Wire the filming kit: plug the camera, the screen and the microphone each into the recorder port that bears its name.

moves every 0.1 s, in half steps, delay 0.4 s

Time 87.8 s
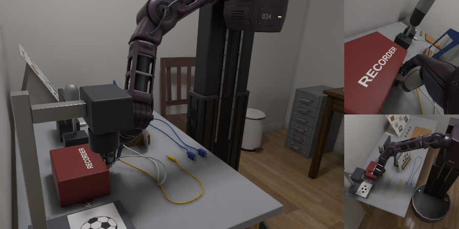C520 R459600418480598490454499589015t512525604i518553606m503553606r489547602l477547592e492504438

R488498484
R487498482
R487500482
R487500482
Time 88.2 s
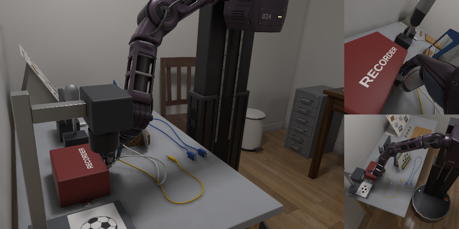C520 R459600417481598491454499589015t511525604i517553606m503554606r489547602l477547592e492505438

hold
hold
R497500487t506521492i500484495m501489496
R503498492t505514495i500489497m501493497r501500499l500503500
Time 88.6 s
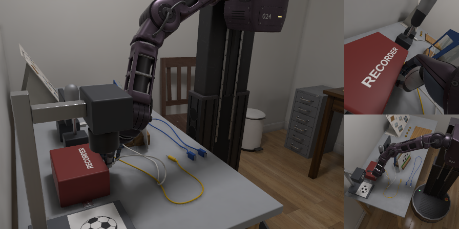C520 R459600417481598491454499589015t509526604i517554606m503555607r489548602l476547592e493506438

R505496493t504502499i501499499m501500498r501507500l500510500
R505492493t503492500i501505499m500505498r500512500l500514500
R507482496t503491501i501505499m500505499l501512499
R511472501t502490501i500504499m500503499r500508500
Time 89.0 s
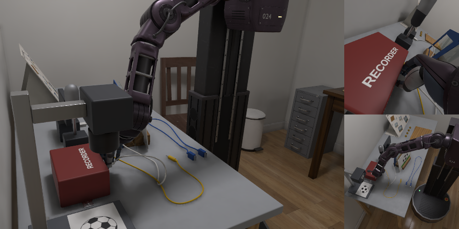C520 R459600417481598491454499589015t509527604i517554606m503555607r489548602l476547592e493506438

R518464508t501495501i500502499r501504500l501503499
R525462513t500499501i500501500r500501500l500502500
R519474510t500501500i500499500
R510488505t500501500m500499500
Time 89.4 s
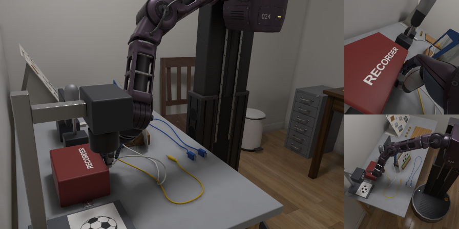C520 R459599416480598490454500589026t512522604i518560606m503561606r489558602l476559592e491503438

hold
hold
hold
hold
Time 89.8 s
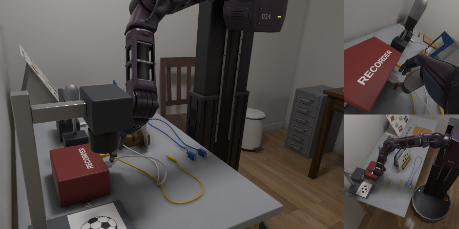C520 R462593417480597490454500589031t513518605i518562605m503561605r489561602l477563592e487496439

R518486508499510498500t500503499r500497500l500497500
R534476518500522497500t500511498i500496500m500498500
R556474528500540494500t500504499i500499500m500499500
R573484534501554492500t500510498i500495499m500497499
R582494539501562489500t500496501i500500501m500499500
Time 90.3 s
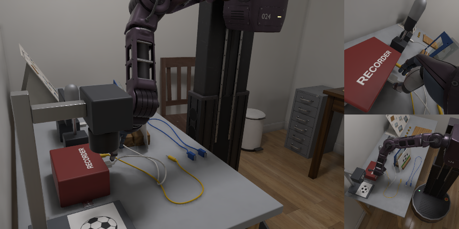C520 R463593418480597490454500589030t513518605i518561605m503560605r489561602l477563592e487496439

R585502542502564487500
R586508544502564487500i500501501
R584512544501564489500
R582516545498564489500
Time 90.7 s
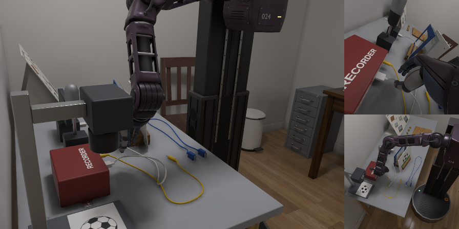C520 R472589422481598494475501597021t513525603i518558605m503559605r489558602l477560592e485492440

R579520545497566487500
R578524543495566488500
R572530543496564490500
R560532538496552493500
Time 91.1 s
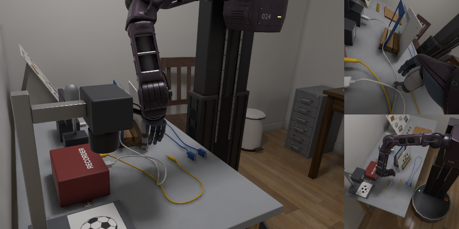C520 R488590430488599501517501599024t513521604i518558606m503558605r489558602l477560592e484492441

R542532530498540494500
R524526519497524497500
R512520511499512498500
hold
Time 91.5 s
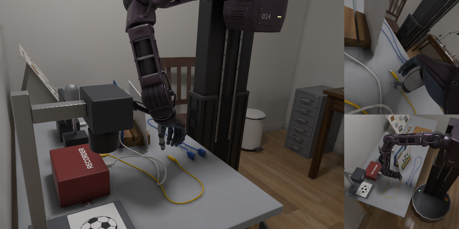C520 R502595438496600502556501583024t513521604i518558606m503558605r489558602l477560592e483492443

hold
hold
hold
hold
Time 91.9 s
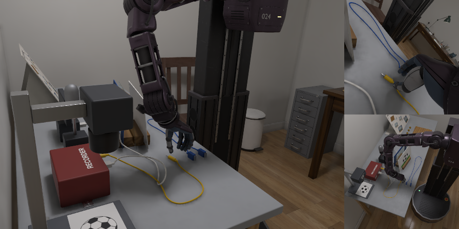C520 R508600443498600501571500570024t513521604i518558606m503558605r489558602l477560592e483495444

R492516509
R485530516502498499500
R486538515e516532494
R495532507e516528494
R500524500
R503516500
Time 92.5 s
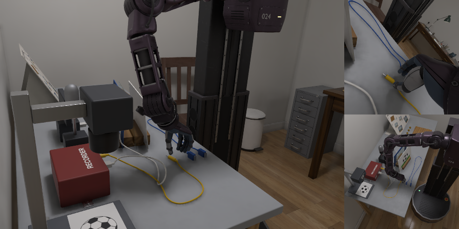C520 R507602444499600501571500570024t513521604i518558606m503558605r489558602l477560592e483496444

R503508500
hold
R501500502
Rt500499500
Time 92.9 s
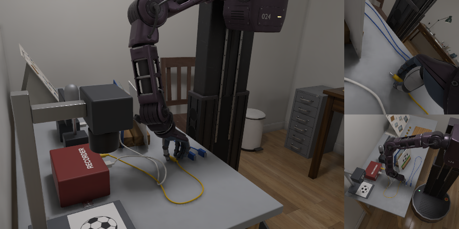C520 R506608445499600502571499571024t513521604i518558606m503558605r489558602l477560592e486501444

hold
Ri500501499
hold
R501500502498500501500t500504500i500494500m500495500r500494500l500495500
Ri500496500
R502500499t500504500i500496500r500494500l500495500
Rt500504500i500495500m500495500r500494500l501495500
Rt500504500m500495500r500494500l500495500
Ri500495500r500494500l500495500
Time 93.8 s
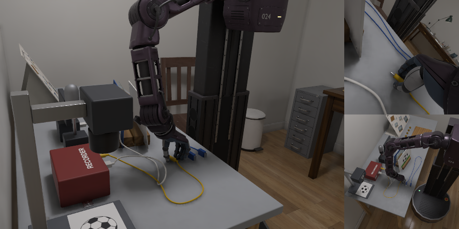C520 R506609445499600502571500571024t513521604i518558605m503558605r489557602l476559592e486502444

Rt500504500i500494500m500495500r500494500l500495500
Rt500504500i500494500m500495500r500495500l500495500
Rt500501500i500499500m500499500r501498500l500495500
R500498500t500509497i500496498m500499499
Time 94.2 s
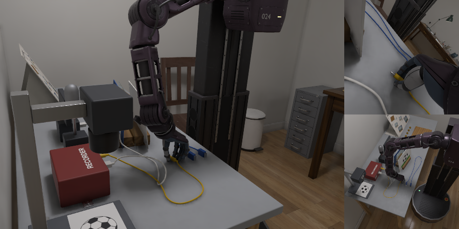C520 R506609445499600501571500571013t513526604i518552606m503551605r489549603l477553592e486502444

R494484502498492501500t501517494i499493496m500498498
R486466502500482503500t502520492i499490496m500496498
R473458497501462502500i499490496r500497498
R464462489503446503500i500488495m501494497r500496498l501499500
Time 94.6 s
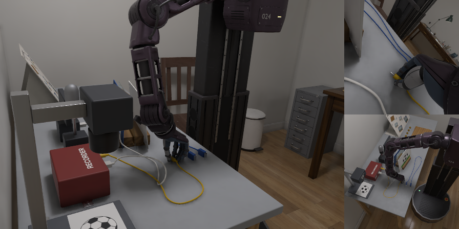C520 R506609445499600501571500571009t513526605i518548606m503548606r489544603l476547592e486502444

R457472482503436503500t501517494i500487495m501493497
R456480480503434503500r500498499
R456484483503434500500
R454486484503432500500
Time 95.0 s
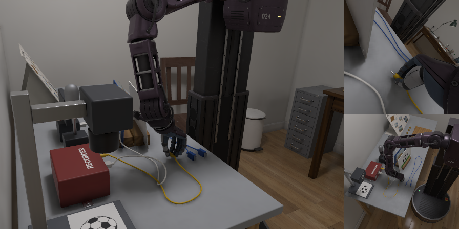C520 R503604445498600501562501578006t513530604i517549606m503549605r490544603l476545592e484498443

R453486488500434500500
R451484490500434500500
R448480495499434498500t500519493m500495498r500500501
R445480498499436498500
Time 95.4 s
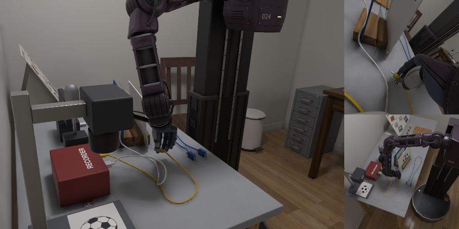C520 R494600441497600501523500597006t514529604i518548605m504548605r490542601l477544592e485495442

R449486502499446498500
R456494504500460500500m500494497r500498499
R470502505500476500500
R480506504
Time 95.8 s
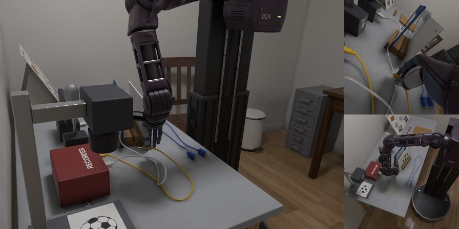C520 R484597439497600500479499598006t514529604i518548605m504548605r489542602l477544592e484493442

hold
R498502501498500501500
hold
hold
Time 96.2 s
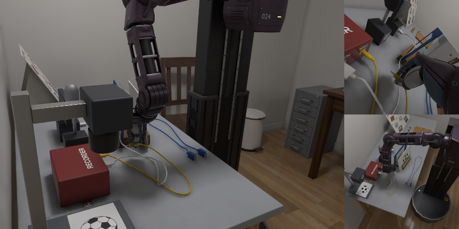C520 R475595440498600499451500587006t513529604i518548605m503548605r489542602l477544592e482490444

hold
R483500496502498499500
R462502490502494499500
R437504483504488499500
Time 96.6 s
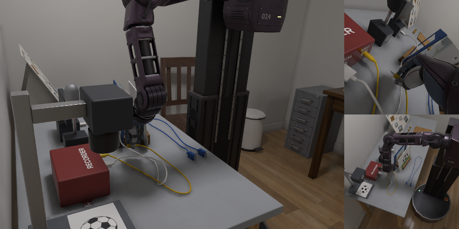C520 R474596440498600498450500587006t513529604i518548605m503548605r489542602l477544592e482491444

R426506482504484499500
R421508501505486496500
R427512526502492496500
R438514554502498496500
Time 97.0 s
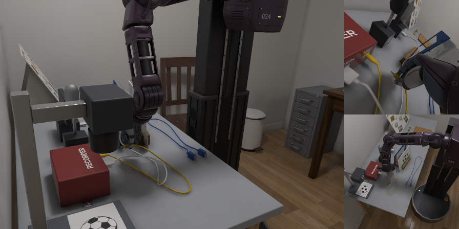C520 R471596439499600499449500586006t513529604i518548605m503548605r489542602l477544592e482491444

R452514569500502497500
R461512577499504498500
R465510576499506498500
R472504559500506500500
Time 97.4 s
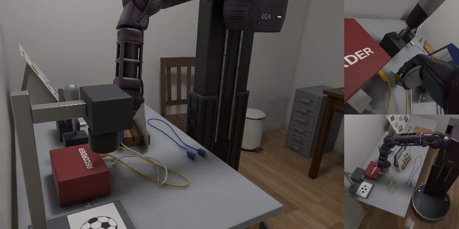C520 R455599440501600502442499581006t513529604i518548605m503548605r489542602l477544592e482494445

R478498538
R485496516t500519492r501500500
R489496502
R493498495
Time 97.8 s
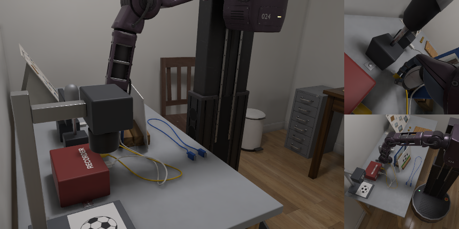C520 R447601453503600501444501583006t513529604i518548605m503548605r489542602l477544592e480495448

R496498495t502519493r500498499l500499500
R496498495
R496498495
R496498495
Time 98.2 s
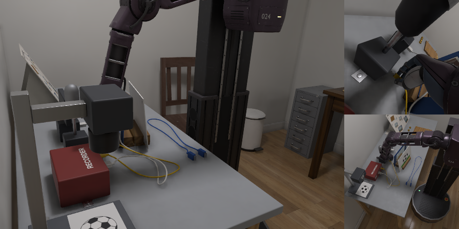C520 R443601458503600501445500583006t513529604i518549605m503548605r490542602l477544592e480495449

R495498494
R493498492
R491498492
hold
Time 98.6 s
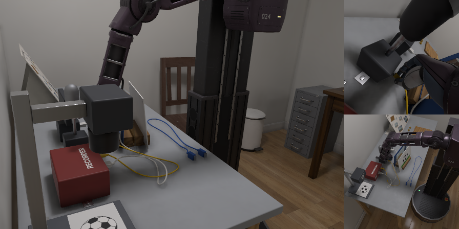C520 R442601457503600501445500584006t514529604i518549605m503548605r490542602l477543592e480496449

R495498494
hold
hold
R495498494
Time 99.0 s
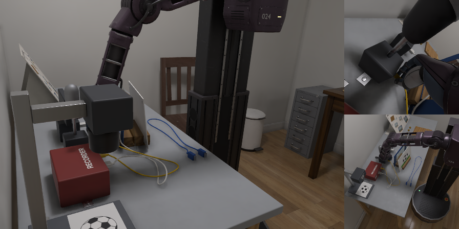C520 R441601456503600502445500584006t513529604i518549605m503548605r490541601l477543592e480497449

R491498492
hold
R493498492
hold
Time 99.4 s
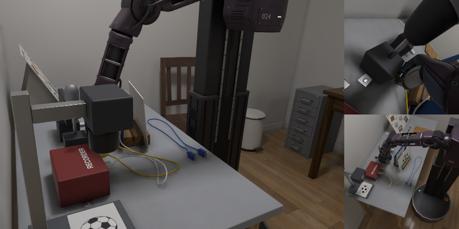C520 R440601456503600502445500584006t513530604i518549605m503548605r490541601l477543592e480497449

Rt504520492
hold
R498498494t502510497i500494498m501497499
R499498496t500499500i500499500m500499500r500499500
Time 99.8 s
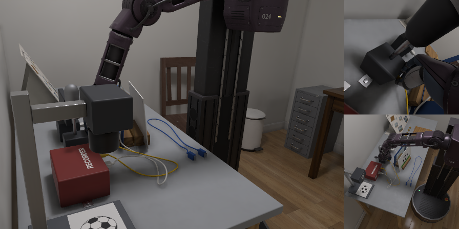C520 R440601455503600502445500584006t512529604i518549605m503548605r490541601l477543592e481498449

R508498501500504500500t500498500i500502500m500502500r500502500l500502500
R524500509503508495500t500496500i500504500m499504500r500505500l500505500
R536502516506512492500t501495500i500506500m500507500r500513501l500510500
R536500519506512492500i500506500m500507500r500511500l500512500
R527498516505508493500i500503500m501504500r500509500
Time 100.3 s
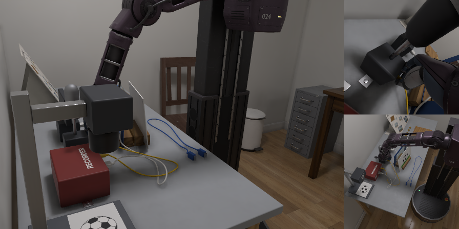C520 R440601455503600502445500584008t511528605i518550606m503548606r490541601l477543592e481498449

R515498508t500499500m501501500l500506500
Ri500499500
Rt500501500
hold
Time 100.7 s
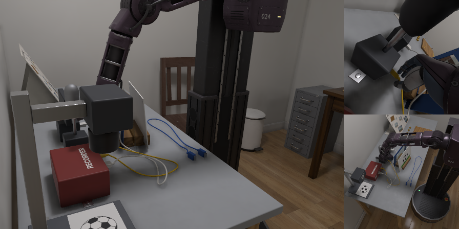C520 R445601458508600505451500587020t512523605i518556606m503555605r490552602l477553592e480497449

Rt500506500i500493500m500495500r500496501l500495500
hold
Rt500506500i500493500m500494500r500496500l500495500
Rt500506500i500493500m500494500r500494500l500495500
Rt500506500i500493500m500494500r500494500l500495500
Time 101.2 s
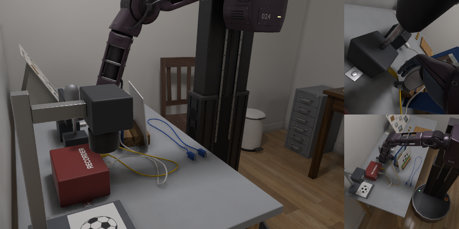C520 R446602459509599505452500588019t512524605i518555606m504555605r490555602l477557592e480497449

Rt501507500i500498499m500494500l500495500
Rt501508499i500498498m500494499r500494500l500494500
Rt501510499i500499499m500494500r500494500l500494500
Rt501505499i500499499m500494500r500494500l500494500
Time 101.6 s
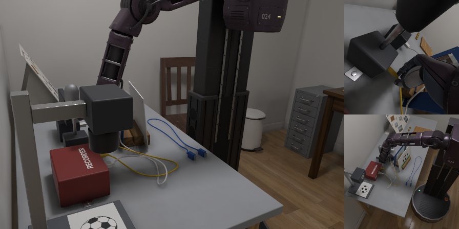C520 R446601459509599505452500588007t512529605i518548607m504548606r489549602l477551592e480497449

Rt501511497i499491497m500499499r500495499l500495500
Rt502519494i499486495m500498498
Rt503527490i498483493m500497497
Rt504528489i498483493
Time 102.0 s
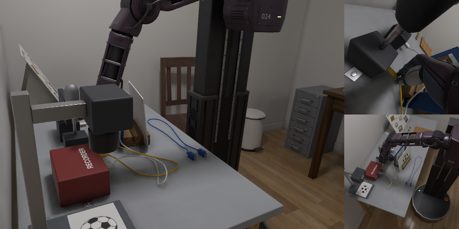C520 R446601459509599505452500588001t512530606i518547607m503541606r489542603l476544592e480497449

R499498496t503527489
R496498493
R493498492
R492498491
